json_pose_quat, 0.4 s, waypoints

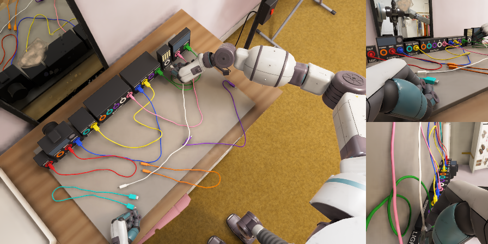R 820 -305 62, 81 5 -58, -5 100 2, 0, tips 22 46 153, 24 71 156, 9 56 79. L 484 238 -6, 15 -55 -82, -94 18 -29, 0, tips 46 -81 125, 29 -55 79, 8 -50 80. Base. Camera 374 84 1095, 22 -22 -95, -70 -71 0
{"right": {"position": [0.820, -0.305, 0.062], "rotation": [0.456, -0.017, 0.889, 0.021], "gripper": 0.000, "thumb": [0.022, 0.046, 0.153], "index": [0.024, 0.071, 0.156], "middle": [0.009, 0.056, 0.079]}, "left": {"position": [0.484, 0.238, -0.006], "rotation": [0.115, 0.576, -0.760, 0.278], "gripper": 0.000, "thumb": [0.046, -0.081, 0.125], "index": [0.029, -0.055, 0.079], "middle": [0.008, -0.050, 0.080]}, "base": [0.000, 0.000, 0.000]}

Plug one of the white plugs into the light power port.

{"right": {"position": [0.837, -0.305, 0.060], "rotation": [0.488, -0.039, 0.871, 0.028], "thumb": [0.024, 0.058, 0.149], "index": [0.025, 0.058, 0.152], "middle": [0.009, 0.055, 0.079]}, "left": {"position": [0.484, 0.238, -0.016], "rotation": [0.122, 0.576, -0.758, 0.281], "thumb": [0.043, -0.080, 0.127], "index": [0.029, -0.055, 0.080], "middle": [0.008, -0.049, 0.083]}}
